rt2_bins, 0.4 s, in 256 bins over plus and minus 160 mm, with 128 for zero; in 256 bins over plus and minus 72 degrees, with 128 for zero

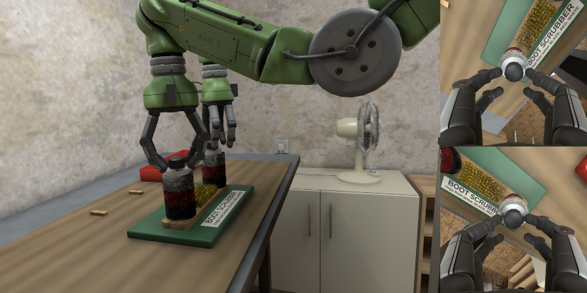R 404 -65 148, 0 0 -100, 59 -81 -1, 34, tips 19 -25 146, 18 25 146, -18 25 146, -18 -25 147. L 409 142 149, 0 0 -100, -86 -51 0, 35, tips 19 26 147, 18 -26 146, -18 -25 146, -18 25 146. Base. Camera 151 604 267, 34 -92 -18, -94 -34 -6

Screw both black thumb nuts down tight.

0 127 128 127 128 128 125 207 128 133 128 128 124 128 128 123 128 128 134 128 129 128 128 129 128 124 209 129 122 128 128 132 128 128 132 128 128 123 128 128 128 128
